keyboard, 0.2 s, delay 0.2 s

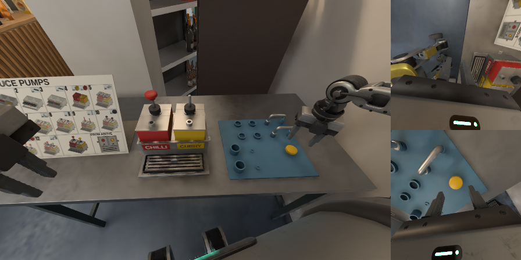R 385 415 319, 0 100 0, 89 0 -46, 58. L -262 236 93, 0 100 0, 10 0 100, 22. Base. Head -17 49. Camera 1267, 0 75 66, 100 0 0

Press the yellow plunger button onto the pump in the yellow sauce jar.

-
